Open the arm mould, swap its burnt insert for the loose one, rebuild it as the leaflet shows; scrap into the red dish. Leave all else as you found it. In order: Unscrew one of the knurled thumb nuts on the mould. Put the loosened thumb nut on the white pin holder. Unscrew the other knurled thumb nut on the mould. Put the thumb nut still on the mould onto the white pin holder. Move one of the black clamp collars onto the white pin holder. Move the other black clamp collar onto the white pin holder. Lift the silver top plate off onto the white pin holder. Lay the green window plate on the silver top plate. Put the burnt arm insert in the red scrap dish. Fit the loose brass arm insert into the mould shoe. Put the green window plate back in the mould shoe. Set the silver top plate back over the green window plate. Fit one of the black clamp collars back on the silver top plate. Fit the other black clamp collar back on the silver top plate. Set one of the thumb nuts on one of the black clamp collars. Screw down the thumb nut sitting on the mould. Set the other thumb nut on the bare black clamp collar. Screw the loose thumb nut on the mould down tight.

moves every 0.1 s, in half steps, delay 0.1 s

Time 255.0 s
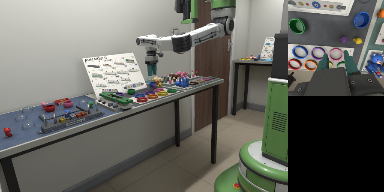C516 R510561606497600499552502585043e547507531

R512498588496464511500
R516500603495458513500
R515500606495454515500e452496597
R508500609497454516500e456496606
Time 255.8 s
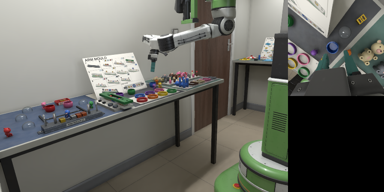C516 R507561647482598489492510599043e531507572

R437504590508454512500e493496602
R431506587508454512500e500496600
R434514581508458512500e504494598
R450542562506468509500
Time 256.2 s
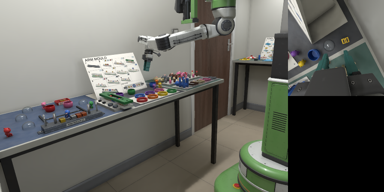C516 R494563666478597487460503591043e530506594

R467564537505480507500
R483564515504490503500
R493544503
R498522498
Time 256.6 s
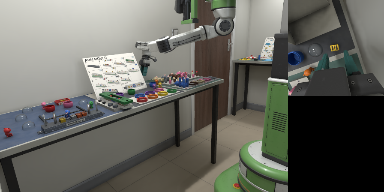C516 R490576671477596487451500587043e532512602

hold
R500500500
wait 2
R495508493
R492520486
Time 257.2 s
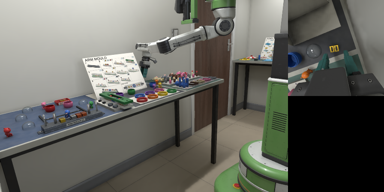C516 R489577670477596487451500587043e533512601

R490534486
R490540490
R489536492
R493528495
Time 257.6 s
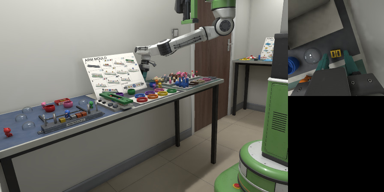C516 R487584668477596487451500587043e534516601

R496516497
hold
hold
R500500500500500502460
R500500500500500502460
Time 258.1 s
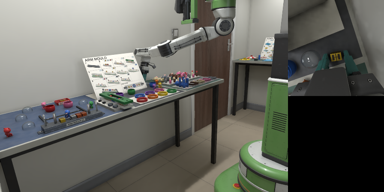C516 R487586668477596487451500587043e534517601

R500498498500500500460
hold
R500498500500500500460
hold
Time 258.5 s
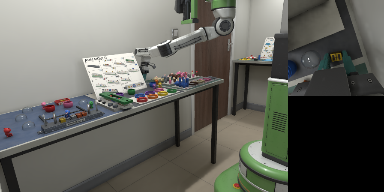C516 R487586668477596487451500587030e534517601

hold
hold
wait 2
R504486503e496486497
R508468503
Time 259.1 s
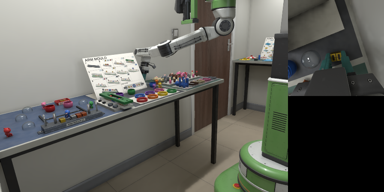C516 R487586668477596487451500587029e534516601

R513440506
R521418508
R529406497
R539414479500498500500e486466463
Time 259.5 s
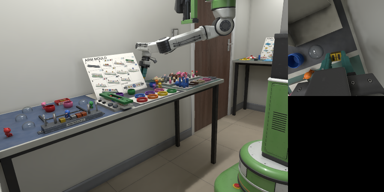C516 R491570669476596487451500587029e532510598

R544440449500494500500e488476435
R549466424500492498500
R548486407498492498500
R546494403498490498500e505510405
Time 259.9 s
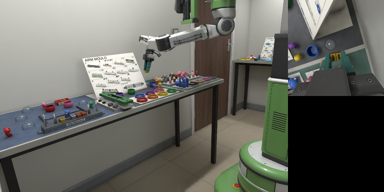C516 R501561655477596486447499585029e530508582

R540498402500490498500e506486399
R533498398500490498500e510480400
R527500395498490500500e516478403
R524502395498490500500e522476404
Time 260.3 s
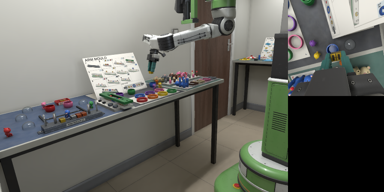C516 R509561631478596484441499581029e533505561

R517500397500490498500e528480405
R513500405500490498500e532492414
R509500428e526494436
R506498454498496500500e517496461
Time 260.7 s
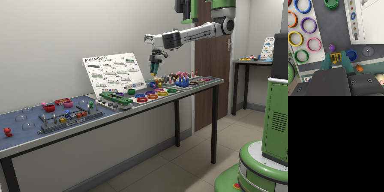C516 R511561615479596484437499577029e539502543

R502498478
R501498492500498500500
hold
hold
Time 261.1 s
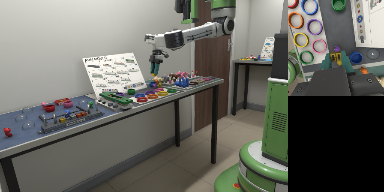C516 R512561612480596483436500576029e540503541

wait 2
B499503500
B498506500
B497509500
B496512500
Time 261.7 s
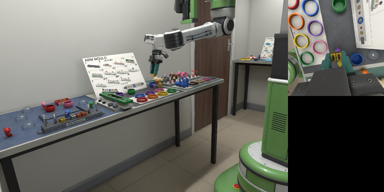C516 R510561610480596483436500576029e539503539

B495515500
B494519500
B493522500
B492524500
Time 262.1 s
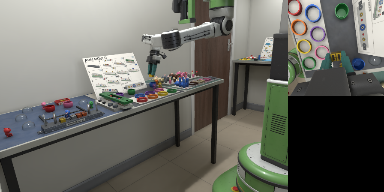C516 R504561602480596483435500576029e533503533

B491526500
B490529500
B489532500
B488534499
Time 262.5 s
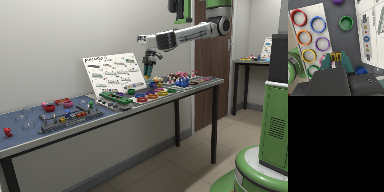C516 R496561591480596483436500576029e525503522

B487536499
B487538500
B486540500
B486542500
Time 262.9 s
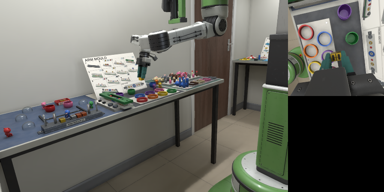C516 R487561579480596483436500577029e515503508

R500498500 B485544500
B485545500
B484546500
B484547500
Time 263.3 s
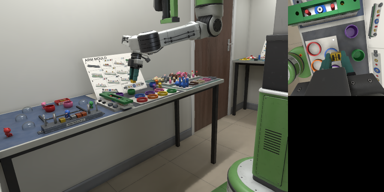C516 R474561562480596483436500577029e502503491

B484548500
B484548500
B483548500
B483549500
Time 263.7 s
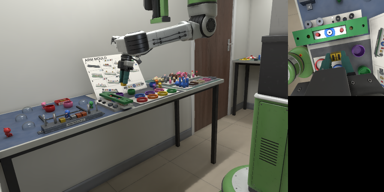C516 R460561545480596483436500577029e489503474

B484549500
B484549499
B484548499
B484547500
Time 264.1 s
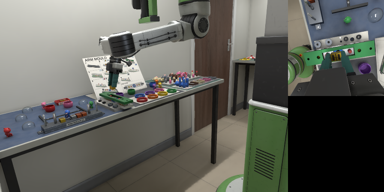C516 R445561525479596483436500577029e475503456

B484546500
B484546500
B485545500
B485543500
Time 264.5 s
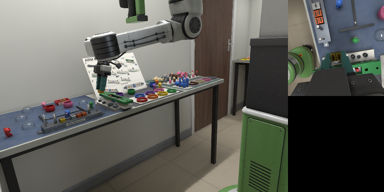C516 R433561510480596483436500577029e462503439

B486541500
B487539500
B487537500
B488535500
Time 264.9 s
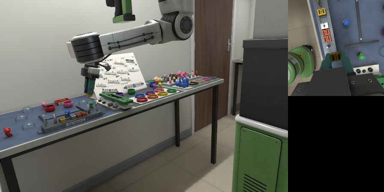C516 R421561494480596483436500577029e451503424

B489533500
B490531500
B490529500
B491526500
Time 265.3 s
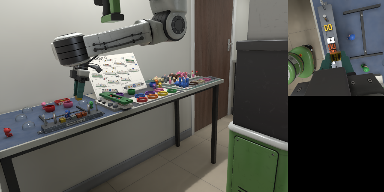C516 R413561484480596483436500577029e442503413

B492523500
B493520500
B494517499
B495514500
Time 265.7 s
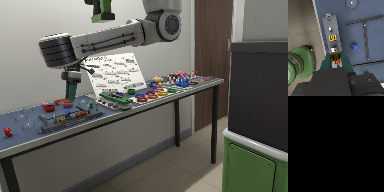C516 R407561476479596483436500577029e436503405

B496511500
B498507500
B499504500
hold
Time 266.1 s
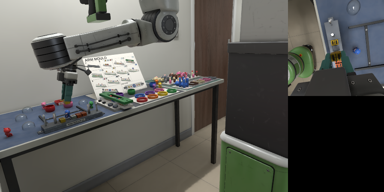C516 R405561473479596483436500577029e434503402

hold
hold
R498514498
R497532493
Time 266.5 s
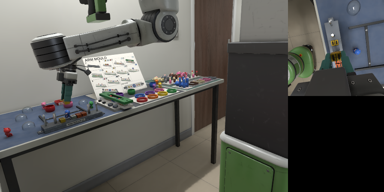C516 R405562473479596483436500577029e434503402

R496550491
R495556493
R499550496
R500536498e504516501
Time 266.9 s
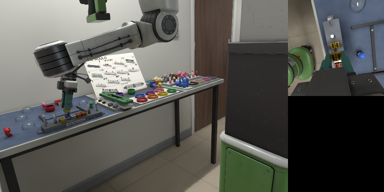C516 R405574472480596483436500577029e436510401

R500520500e500502502
hold
R500498500
hold
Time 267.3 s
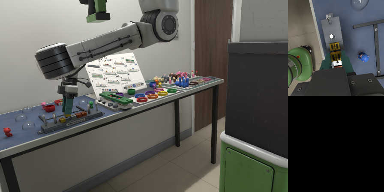C516 R404576472479596483436500577029e436510402

hold
R500506498
R500514498
R500520498500498500500
R500520500
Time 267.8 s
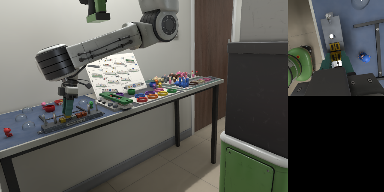C516 R404578471480596483435500576029e436512402

R500520500
R500516500
R500510498
hold
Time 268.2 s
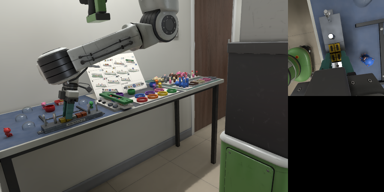C516 R404582471480596483435500576029e436514402

hold
R500500500500500500510
hold
hold
hold
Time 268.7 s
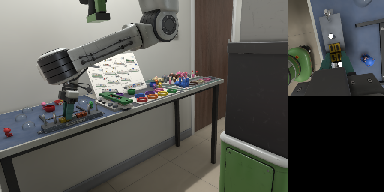C516 R404582471480596483435500576039e437514402

hold
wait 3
R502482500
R502462502
R506434509500506498500
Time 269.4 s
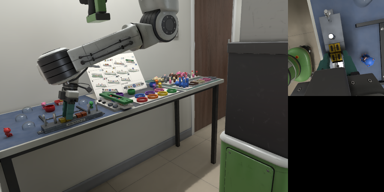C516 R405578471480596483435500576039e436512402

R518420524499518496529e482452511
R541438552496538489500e474460534
R561472578495556483500e469480557
R571494592495564481500e469496570
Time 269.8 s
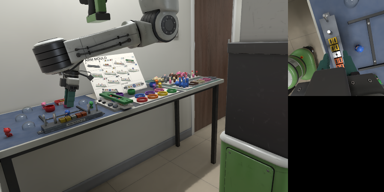C516 R410567479482597485451504587045e431505408

R573500592497566483500e472500576
R572500594499566484500e475502581
R572500594499568484500e478504586
R572500594501568484500e482504586
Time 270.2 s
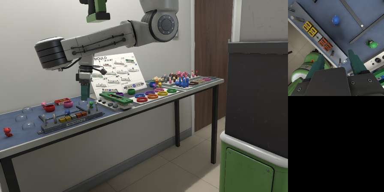C516 R427566502489599491505510599068e426505425

R573500592502568486500e488504589
R573500592504566487500e492504588
R573500592504566487500
R569500590506566489500
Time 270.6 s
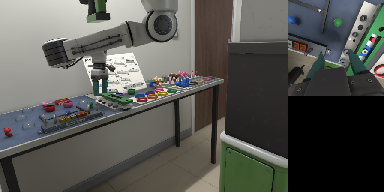C516 R442566522496600497553505585068e423506444

R564502583506560491500
R543512555505540495500
R520522526502518498500
R505518507500506500500
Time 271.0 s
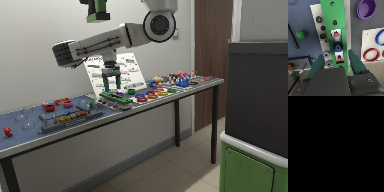C516 R451569534500600500576500565068e424509456

hold
hold
hold
hold
R500510498e499500496
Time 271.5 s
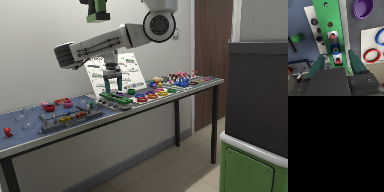C516 R452570534500600500577500564068e425509456

R500522500e501508496
R500532500e503514496
R500536500e504518499
R498534500e504518499
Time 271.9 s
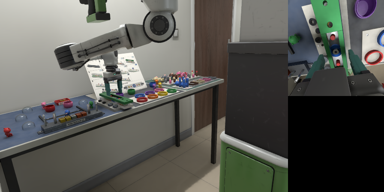C516 R452575534500600500577500564068e425512456

R500526500e503514496
R500514500
R500504500
R500500500502500500500
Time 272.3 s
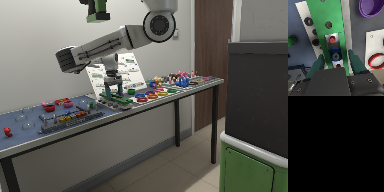C516 R451580534500600500576500564068e426514456

R500498500502500500460
R500498500500500500460
R500498500500500500460
hold
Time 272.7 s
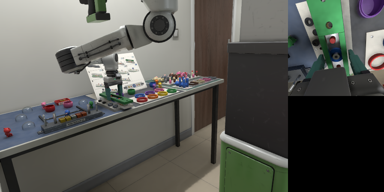C516 R452580534500600500576500564068e426514456

R500500500500500500460
R500500500500500500460
R500500500500500500490
R500500500500500500490
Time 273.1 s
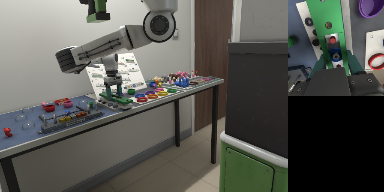C516 R451580534500600500576500564058e426514456

R500500500500500500490
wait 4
R500484500
R500466498
R494440491500506500500
R485426479500516500500
R476442465500526500500e487460459
